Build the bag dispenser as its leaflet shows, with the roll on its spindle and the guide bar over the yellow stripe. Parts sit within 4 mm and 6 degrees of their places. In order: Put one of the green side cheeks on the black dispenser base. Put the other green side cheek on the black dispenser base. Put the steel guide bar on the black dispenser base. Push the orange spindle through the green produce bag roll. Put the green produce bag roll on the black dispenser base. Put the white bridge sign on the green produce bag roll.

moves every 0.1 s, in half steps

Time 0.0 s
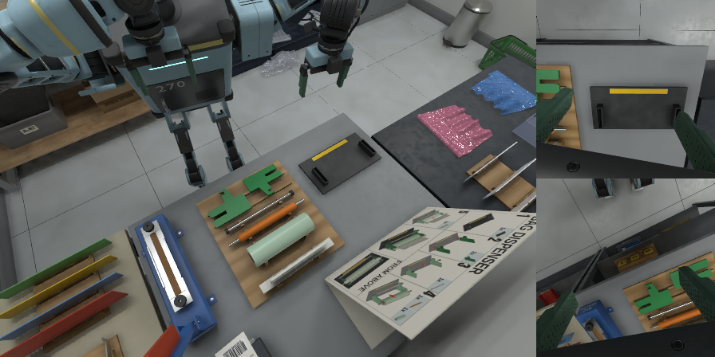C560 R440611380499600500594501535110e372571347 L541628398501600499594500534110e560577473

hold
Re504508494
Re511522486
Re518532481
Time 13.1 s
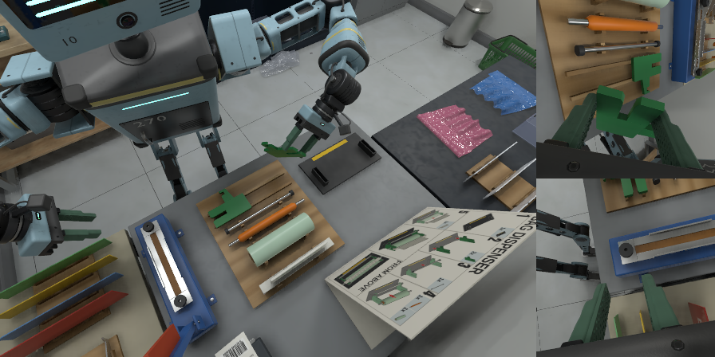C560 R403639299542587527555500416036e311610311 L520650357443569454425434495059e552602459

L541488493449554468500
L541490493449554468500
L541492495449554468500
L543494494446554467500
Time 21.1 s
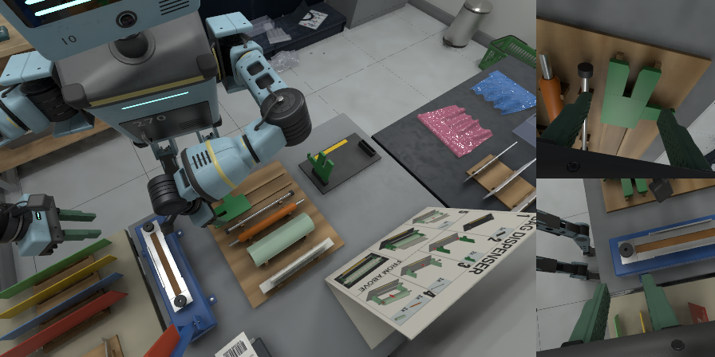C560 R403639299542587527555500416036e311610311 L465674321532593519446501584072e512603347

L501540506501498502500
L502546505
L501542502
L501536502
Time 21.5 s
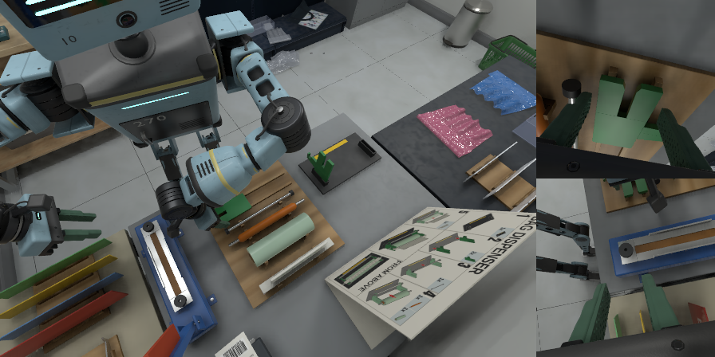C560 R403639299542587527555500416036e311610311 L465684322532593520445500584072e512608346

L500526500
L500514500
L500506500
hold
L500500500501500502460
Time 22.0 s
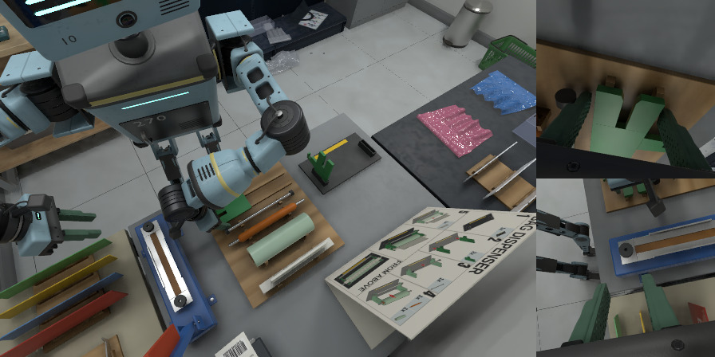C560 R403639299542587527555500416036e311610311 L465686322532593520445500584072e512611346

L500500500501500502460
L500500500500500500460
L500500500500500500490
L500500500500500500490
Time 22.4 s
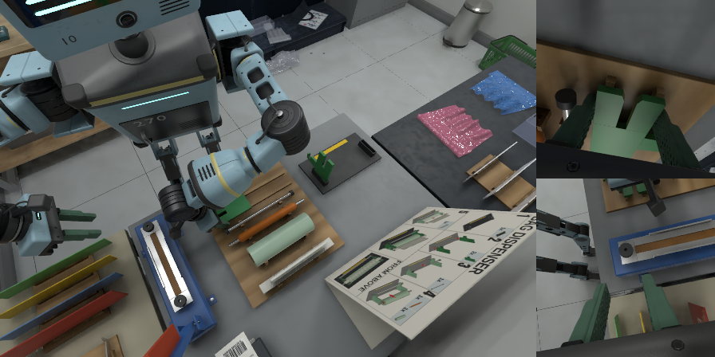C560 R403639299542587527555500416036e311610311 L465686322531593520445500584059e512611346

L500500500500500500490
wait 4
L500472500
L501442502
L505414502497500503500
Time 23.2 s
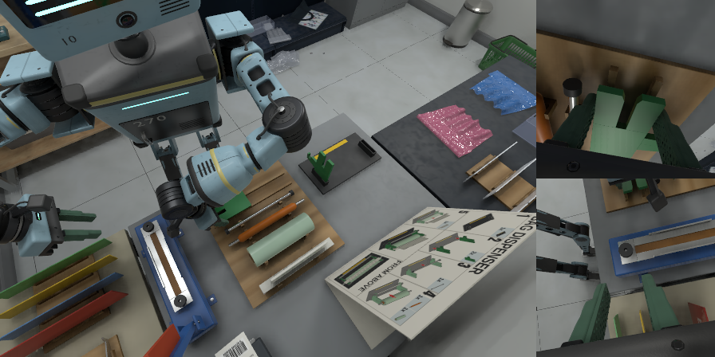C560 R403639299542587527555500416036e311610311 L465680322531593520445500584059e513607347

L513404505496500506500e531440526
L522398510494500511500
L528400514490500517500
L537408519486500524500
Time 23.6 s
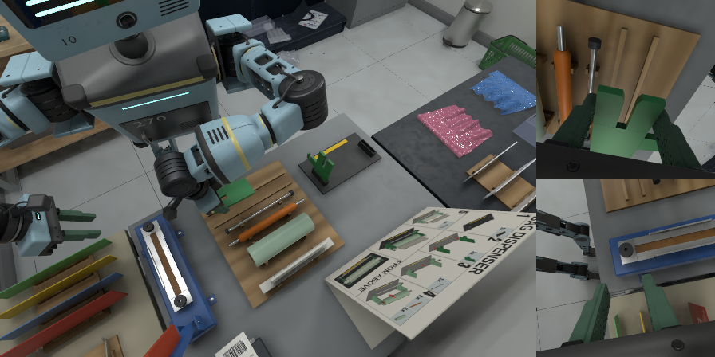C560 R403639299542587527555500416036e311610311 L469659324523596514446500584059e523595355

L547418523484500527500
L555428526483500530500
L561438530481500530500
L567446534482500532500e589508616
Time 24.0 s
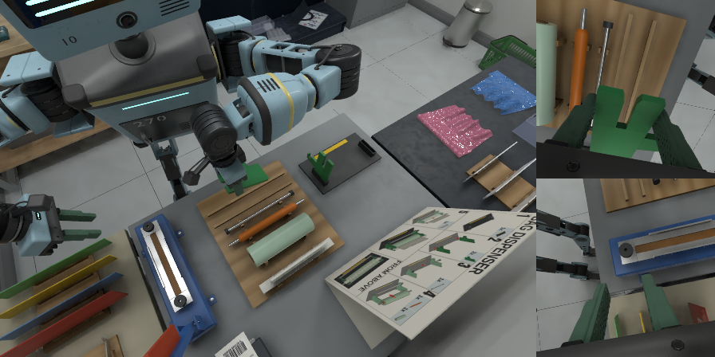C560 R403639299542587527555500416036e311610311 L481643330501600500446501584059e543593374

L572454534482500532500
L575460535481500530500
L578468538483500530500
L579470539483500531500
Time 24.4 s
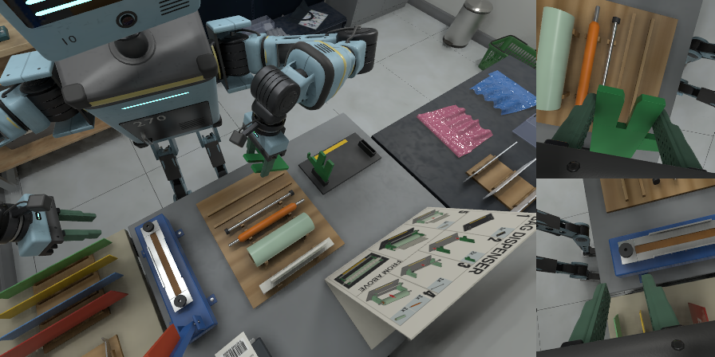C560 R403639299542587527554500416036e311610311 L495635337481597487446501584059e558600402

L578472538482500532500
L581474539481500530500
L581476539481500530500
L583478540482500532500
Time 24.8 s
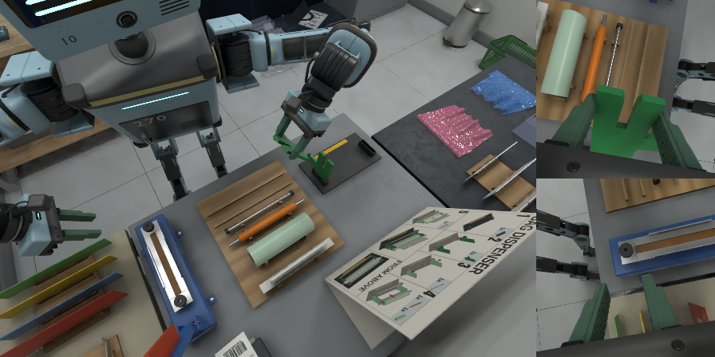C560 R403639299542587527555500416036e311610311 L514628346457586472446500584059e562610429

L582480538482500532500
L583482540481500530500
L583484540481500530500
L583486540481500530500
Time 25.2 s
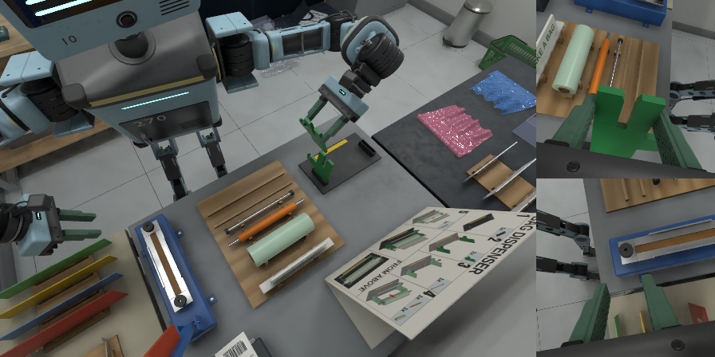C560 R403639299542587527555500416036e311610311 L530624354441571462446500584059e558615448

L586490541481500530500e485518546
L589494542481500530500e489516534
L589500543484500527500e494510520
L592508544486500522500e498504510
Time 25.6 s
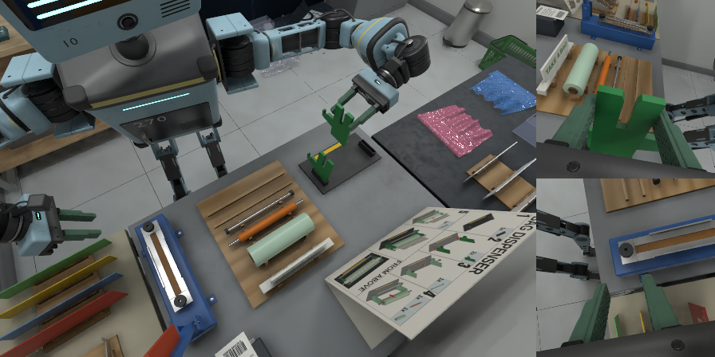C560 R403639299542587527555500416036e311610311 L551623365426547452446500584059e556618456

L592522544489500516500e502502499
L589534543495500509500e506500489
L586544541498500505500e509498476
L583552540e512498468
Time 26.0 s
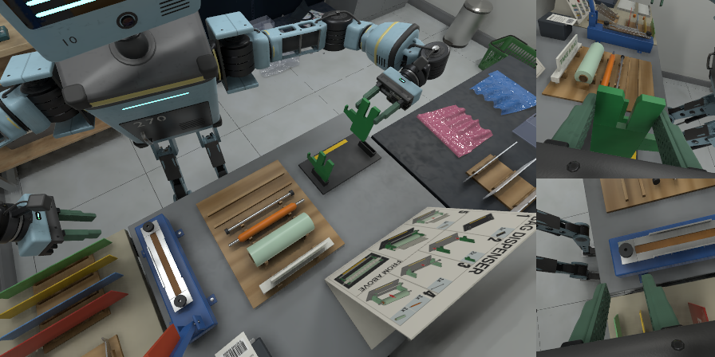C560 R403639299542587527555500416036e311610311 L571629375422537449446501584059e556618454

L578560538
L569572533
L555578526
L533570516
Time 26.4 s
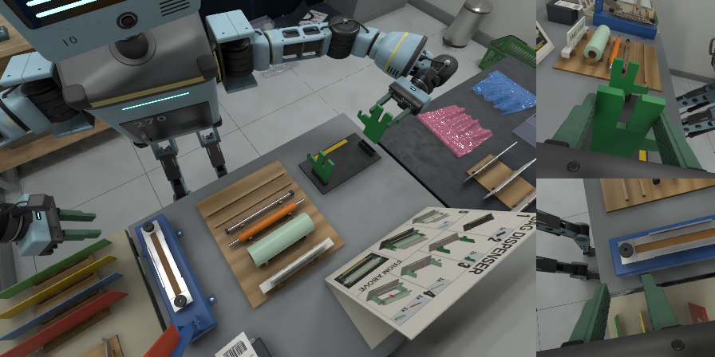C560 R403639299542587527554500416036e311610311 L586643383422537449446501584059e560618444

L516556506
L504532500
hold
hold
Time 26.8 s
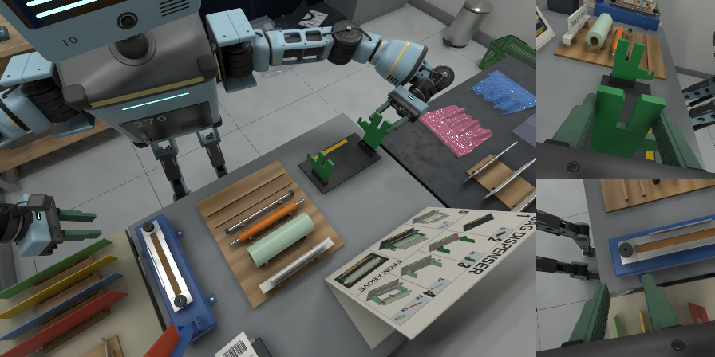C560 R403639299542587527555500416036e311610311 L588651383422538450446500584059e560619440

hold
hold
L501504502
L502508504
L503510503502500499500
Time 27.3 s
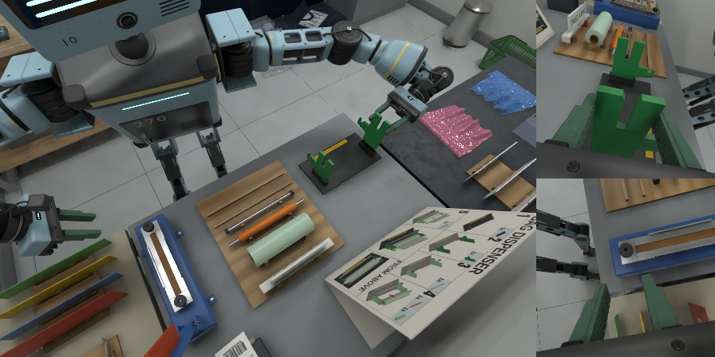C560 R403639299542587527555500416036e311610311 L588652384422538450446500584059e560620440

L503510503
L503510503
L503510503
L503510503
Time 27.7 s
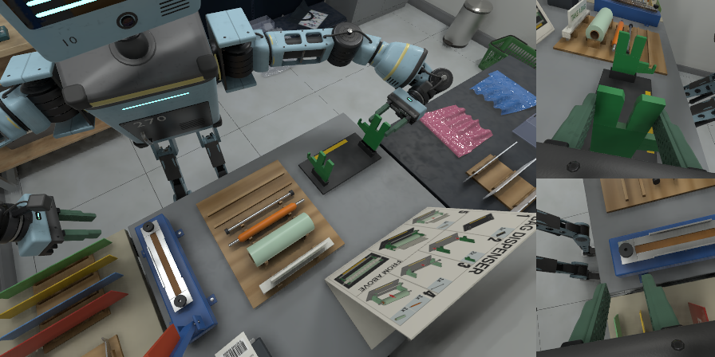C560 R403639299542587527555500416036e311610311 L589654384422538450446500584059e561620439

L502510504
L502512504
L501512502
L500512500
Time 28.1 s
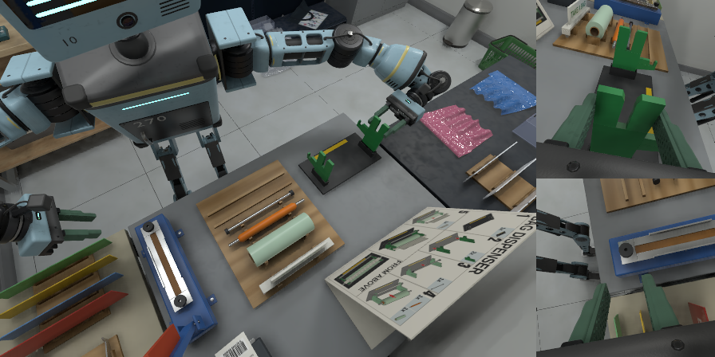C560 R403639299542587527555500416036e311610311 L589657385422538450446500584059e561621438

L500512500
L500510500
L500510500
L500512500
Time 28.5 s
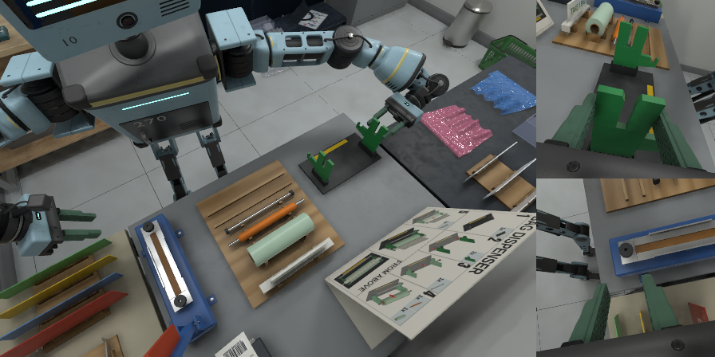C560 R403639299542587527555500416036e311610311 L589659385422538450446500584059e561621437

L500512500
L500512500
L500510500
L500510500
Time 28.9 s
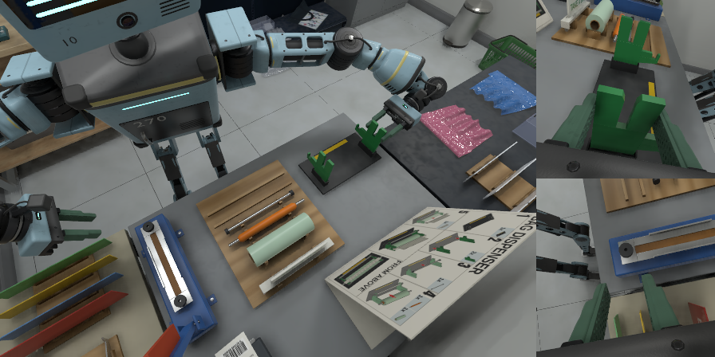C560 R403639299542587527555500416036e311610311 L589662385422538450446500584059e561622436

L500512500
L500512500
L500510500
L500508500
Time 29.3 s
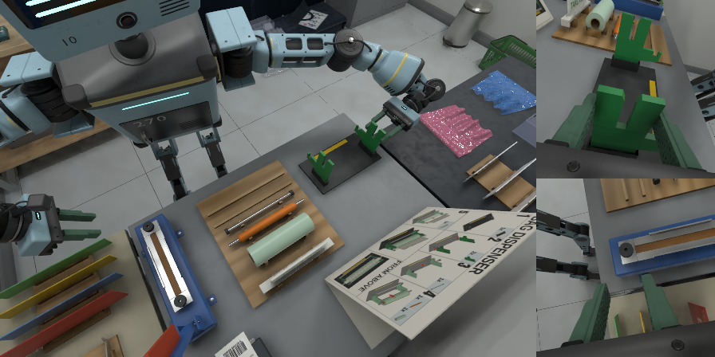C560 R403639299542587527555500416036e311610311 L589663385422538450446500584059e561623435

L500500500500500500500
hold
hold
hold
hold
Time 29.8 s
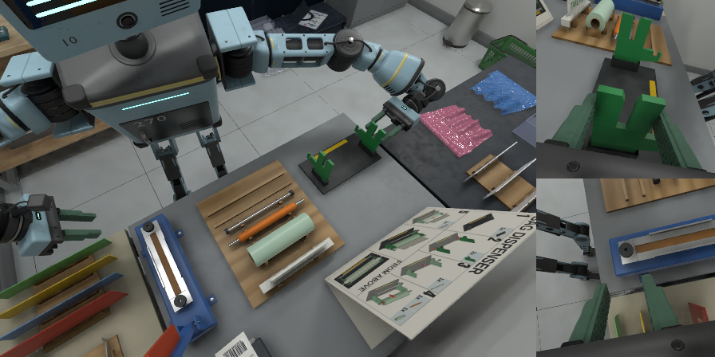C560 R403639299542587527555500416036e311610311 L589663385422538450446500584059e561623436

hold
L500500500502500499513
hold
hold
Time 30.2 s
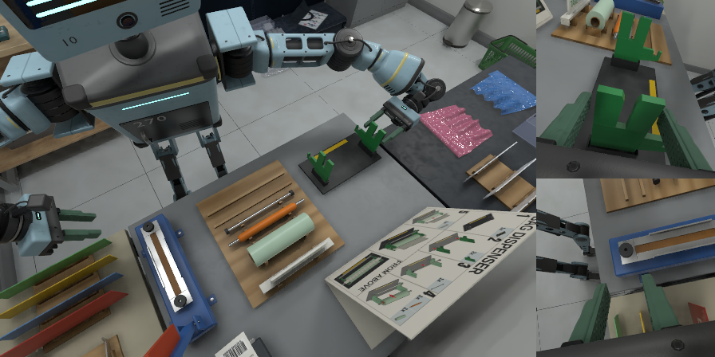C560 R403639299542587527555500416036e311610311 L589663385422539450446499584072e561623436

hold
L502498499
L500474500
L497444499
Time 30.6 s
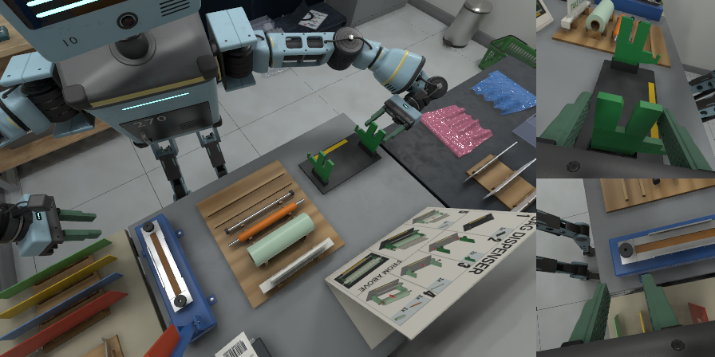C560 R403639299542587527555500416036e311610311 L589659385422539450446499584072e561622437

L489420494
L476410485
L451428469503500497500
L428456456504500494460
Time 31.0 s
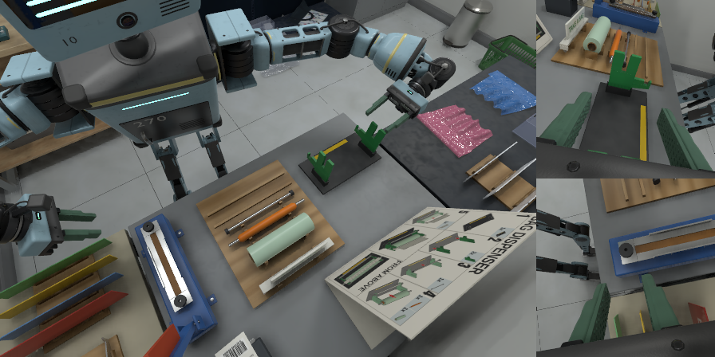C560 R403639299542587527555500416036e311610311 L584644381423540451446499584072e559618446

L413480447505500491460
L409496444507500490460
L406504441508500488500
L406506441508500488500
